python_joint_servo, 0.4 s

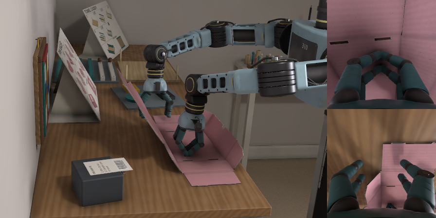R joints 82 42 -92 75 -85 77 28, 554 -215 33, -2 18 -98, -100 -7 0, 79, tips 18 -48 131, 19 48 131, -19 47 131, -19 -48 131. L joints 92 25 -109 93 -96 69 69, 492 73 15, 11 0 -99, 99 -1 11, 0, tips 18 4 129, 19 -6 127, -19 -5 127, -19 4 128. Torso joints 665. Base. Camera 814 1454 661, -16 -93 -34, -99 15 6
right.servo_j([1.424, 0.725, -1.601, 1.310, -1.486, 1.336, 0.488])
right.gripper.move(0.079)
right.move_thumb(0.018, -0.048, 0.131)
right.move_index(0.019, 0.048, 0.131)
right.move_middle(-0.019, 0.047, 0.131)
right.move_ring(-0.019, -0.048, 0.131)
left.servo_j([1.601, 0.441, -1.906, 1.626, -1.672, 1.207, 1.210])
left.gripper.move(0.000)
left.move_thumb(0.018, 0.004, 0.129)
left.move_index(0.019, -0.006, 0.127)
left.move_middle(-0.019, -0.005, 0.127)
left.move_ring(-0.019, 0.004, 0.128)
torso.move(0.665)
base.move(0.000, 0.000, 0.000)

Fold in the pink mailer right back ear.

right.servo_j([1.467, 0.851, -1.643, 1.699, -1.599, 1.327, 0.769])
right.gripper.move(0.085)
right.move_thumb(0.018, -0.051, 0.131)
right.move_index(0.019, 0.051, 0.131)
right.move_middle(-0.019, 0.050, 0.131)
right.move_ring(-0.019, -0.051, 0.131)
left.servo_j([1.589, 0.439, -1.912, 1.618, -1.673, 1.198, 1.208])
left.move_thumb(0.018, -0.017, 0.116)
left.move_index(0.019, 0.022, 0.109)
left.move_middle(-0.019, 0.023, 0.108)
left.move_ring(-0.019, -0.026, 0.106)
